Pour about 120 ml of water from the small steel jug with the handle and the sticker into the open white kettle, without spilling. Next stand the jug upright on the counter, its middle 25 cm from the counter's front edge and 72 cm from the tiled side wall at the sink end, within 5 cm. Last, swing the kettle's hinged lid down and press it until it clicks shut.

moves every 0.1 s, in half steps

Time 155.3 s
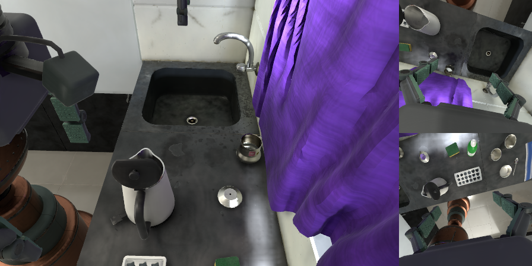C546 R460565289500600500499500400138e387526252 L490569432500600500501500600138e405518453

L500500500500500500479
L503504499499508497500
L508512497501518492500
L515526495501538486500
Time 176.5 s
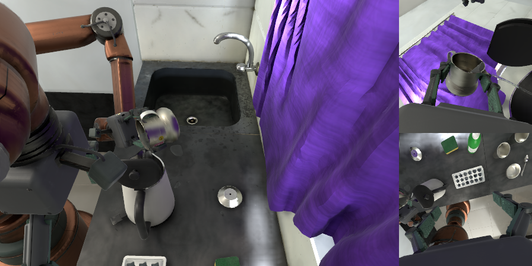C546 R460590289500600500499500400138e395562247 L473613361568448448528584454075e423593464

hold
hold
hold
hold
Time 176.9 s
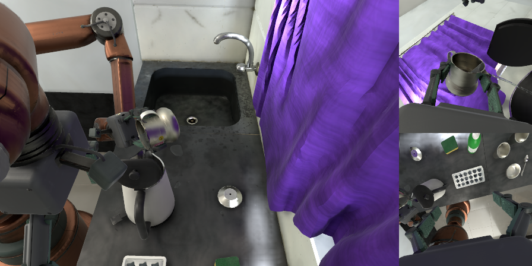C546 R460590289500600500499500400138e395562247 L473613361568448448528584454075e423593464

hold
hold
hold
hold
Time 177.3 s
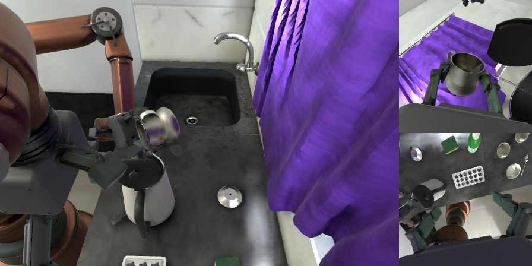C546 R460590289500600500499500400138e395562247 L473613361568448448528584454075e423593464

hold
L503500503495500507500
L507502505490500515500
L510508508483500526500
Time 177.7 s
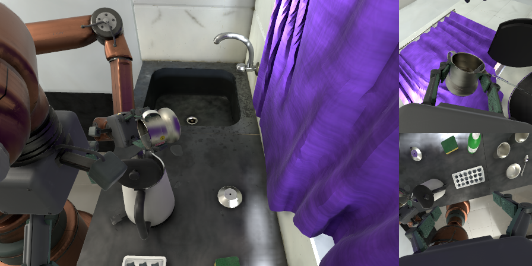C546 R460590289500600500499500400138e395562247 L474613361571451450523584450075e423594464

L512512509478500532500e498514506
L512508509478500534500e497510507
L510500508478500532500e496502509
L508496507483500527500
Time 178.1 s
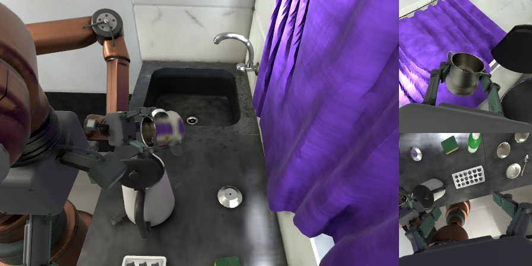C546 R460590289500600500499500400138e395562247 L477614363581460456506579439074e423596466

L507496505485500522500
hold
L500498500496500505500
hold
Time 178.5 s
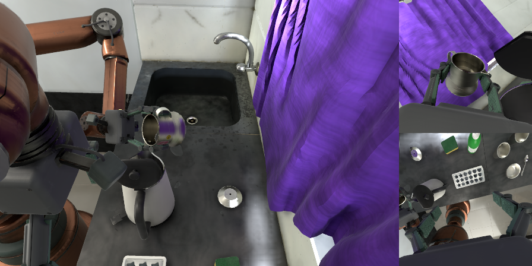C546 R460590289500600500499500400138e395562247 L477614363584464458500576435074e422596467

hold
L499498502
hold
hold
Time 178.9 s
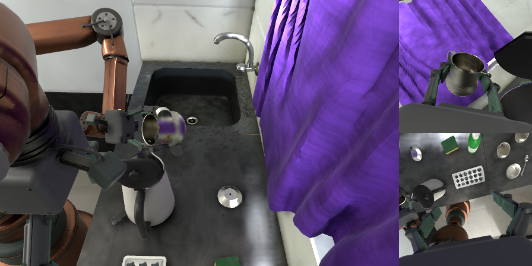C546 R460590289500600500499500400138e395562247 L477614363584464458500576435074e422596467

hold
L499498502
hold
hold
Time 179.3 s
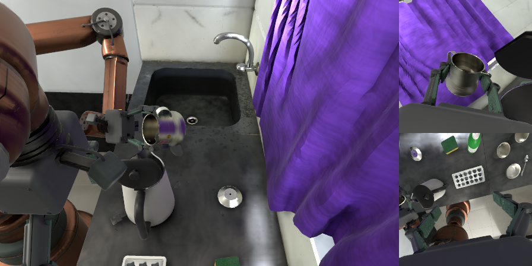C546 R460590289500600500499500400138e395562247 L477614364584464458500576435074e422596468

L500500500
hold
hold
L500500511496498505500
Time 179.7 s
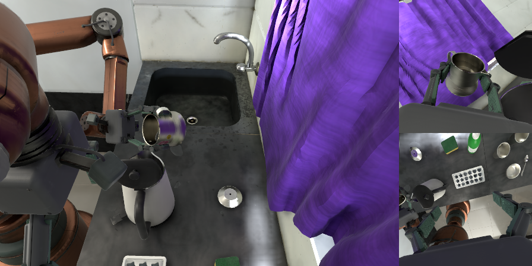C546 R460590289500600500499500400138e395562247 L477614364584464458500576435074e422596468

L502502522493496508500
L504506538488492514500
L507508552483488521500
L509512564479486526500e483506538
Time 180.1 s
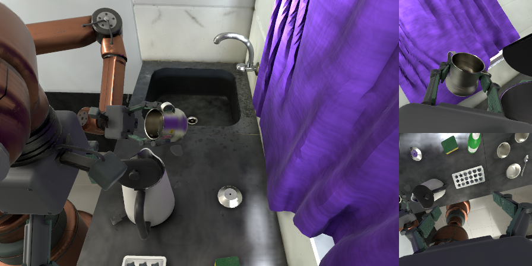C546 R460590289500600500499500400138e395562247 L478616371589470466496570429074e420597471

L510512571476484527500e481506537
L510518571474484528500e480506539
L509524568474484528500
L509536564474484528500
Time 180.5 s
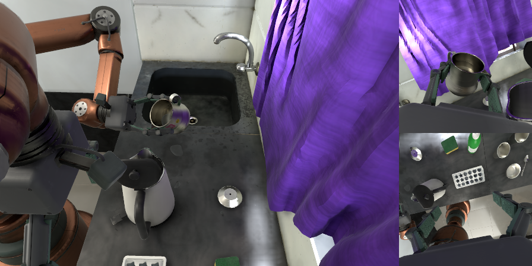C546 R460590289500600500499500400138e395562247 L480619383596483478492557418074e417598478

L507548557472484527500
L506562550472484527500
L504576543470484527500
L504590534470484527500e496554499
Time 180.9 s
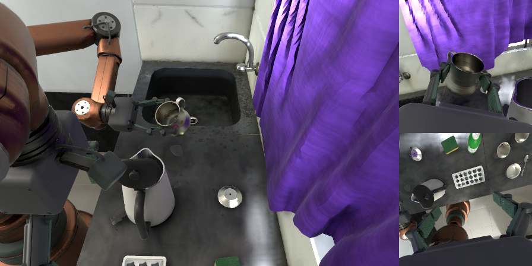C546 R460590289500600500499500400138e395562247 L482631392599497490492539408074e414605482

L502604527471484525500e498560495
L502610522471484525500e497564492
L502614522471484525500e493566497
L502614522469484524500e491562496
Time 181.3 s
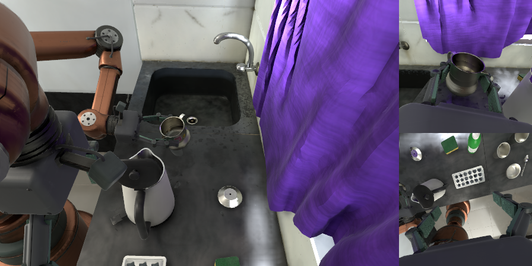C546 R460590289500600500499500400138e395562247 L482651397599512499497521402074e414616481

L500612522469486524500e486560499
L500600517472488521500
L499586513477490519500
L500568511486492514500
